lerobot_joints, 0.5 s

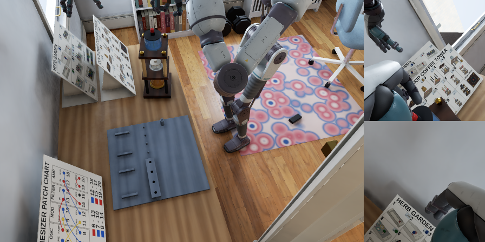R joints 93 45 -71 92 -121 78 -135, 816 -219 463, 0 0 -100, 100 0 0, 119, tips 21 -14 152, 30 130 154, 6 130 155. L joints 69 25 -54 135 46 -102 51, 481 -70 437, 6 -5 -100, -83 55 -8, 35, tips 22 -20 139, 23 -96 140, 9 -54 93. Torso joints 557. Base. Camera 881 1011 1162, -24 -55 -80, -91 41 -1
{"right_j1.pos": 92.8, "right_j2.pos": 44.5, "right_j3.pos": -70.9, "right_j4.pos": 91.9, "right_j5.pos": -120.9, "right_j6.pos": 78.2, "right_j7.pos": -134.7, "right_grip.pos": 100, "right_thumb_x.pos": 21.3, "right_thumb_y.pos": -13.6, "right_thumb_z.pos": 151.9, "right_index_x.pos": 29.9, "right_index_y.pos": 129.6, "right_index_z.pos": 153.6, "right_middle_x.pos": 5.7, "right_middle_y.pos": 130.3, "right_middle_z.pos": 154.5, "left_j1.pos": 69.2, "left_j2.pos": 25.1, "left_j3.pos": -53.5, "left_j4.pos": 135.4, "left_j5.pos": 46.3, "left_j6.pos": -101.6, "left_j7.pos": 50.8, "left_grip.pos": 29, "left_thumb_x.pos": 22.3, "left_thumb_y.pos": -20.0, "left_thumb_z.pos": 139.3, "left_index_x.pos": 23.3, "left_index_y.pos": -95.9, "left_index_z.pos": 140.4, "left_middle_x.pos": 8.8, "left_middle_y.pos": -54.4, "left_middle_z.pos": 92.9, "t1.pos": 556.6, "forward.pos": 0.0, "left.pos": 0.0, "turn_left.pos": 0.0}

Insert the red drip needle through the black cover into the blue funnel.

{"right_j1.pos": 92.8, "right_j2.pos": 44.5, "right_j3.pos": -70.9, "right_j4.pos": 92.0, "right_j5.pos": -120.9, "right_j6.pos": 78.2, "right_j7.pos": -134.7, "right_grip.pos": 100, "right_thumb_x.pos": 21.2, "right_thumb_y.pos": -13.5, "right_thumb_z.pos": 151.9, "right_index_x.pos": 30.0, "right_index_y.pos": 129.5, "right_index_z.pos": 153.6, "right_middle_x.pos": 5.7, "right_middle_y.pos": 130.2, "right_middle_z.pos": 154.5, "left_j1.pos": 71.3, "left_j2.pos": 26.2, "left_j3.pos": -56.7, "left_j4.pos": 137.1, "left_j5.pos": 47.2, "left_j6.pos": -100.9, "left_j7.pos": 54.4, "left_grip.pos": 29, "left_thumb_x.pos": 23.3, "left_thumb_y.pos": -20.0, "left_thumb_z.pos": 139.2, "left_index_x.pos": 23.2, "left_index_y.pos": -96.1, "left_index_z.pos": 140.4, "left_middle_x.pos": 8.8, "left_middle_y.pos": -54.4, "left_middle_z.pos": 93.0, "t1.pos": 556.8, "forward.pos": 0.1, "left.pos": 0.0, "turn_left.pos": 0.0}
